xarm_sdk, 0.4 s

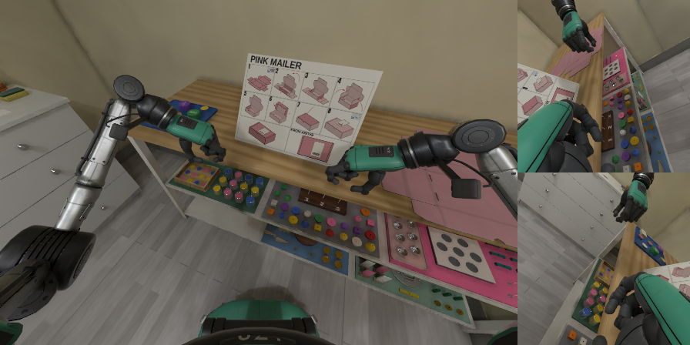R 393 -206 97, 5 13 -99, 36 92 14, 16, tips 17 25 107, 17 69 107, 6 43 74, -10 40 66, -21 39 60. L 474 135 102, 0 -14 -99, 9 99 -14, 16, tips 17 -25 106, 17 -69 108, 6 -43 75, -10 -40 66, -22 -39 60. Base. Head 0 41. Camera 140 1 439, 66 0 -75, 0 -100 0
right.set_servo_cartesian([393.4, -205.6, 97.2, 172.1, -0.2, 158.8])
right.set_gripper_position(138)
right.move_thumb(17.1, 25.4, 106.6)
right.move_index(17.1, 68.6, 107.4)
right.move_middle(6.3, 43.3, 74.2)
right.move_ring(-10.0, 40.0, 66.1)
right.move_little(-21.4, 39.1, 59.7)
left.set_servo_cartesian([473.5, 135.2, 101.5, -171.7, 0.5, 174.9])
left.set_gripper_position(142)
left.move_thumb(17.5, -24.8, 106.4)
left.move_index(17.1, -68.6, 108.0)
left.move_middle(6.2, -43.1, 74.6)
left.move_ring(-9.7, -40.2, 65.8)
left.move_little(-21.6, -39.0, 59.7)
base.move(0.0, 0.0, 0.0)
head.move(0.1, 41.2)

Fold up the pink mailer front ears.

right.set_servo_cartesian([392.7, -206.0, 97.3, 172.0, -0.2, 158.8])
right.move_thumb(16.6, 25.7, 106.2)
right.move_index(17.1, 68.8, 107.5)
right.move_middle(6.1, 43.4, 74.8)
right.move_ring(-10.0, 40.0, 66.2)
right.move_little(-20.5, 38.7, 59.7)
left.set_servo_cartesian([472.7, 134.9, 101.9, -171.8, 0.5, 174.9])
left.set_gripper_position(139)
left.move_thumb(17.2, -25.0, 107.1)
left.move_index(17.1, -68.8, 108.0)
left.move_middle(6.1, -43.3, 75.0)
left.move_little(-21.4, -39.0, 59.9)
base.move(-11.3, -94.0, -1.6)
head.move(-0.1, 41.2)
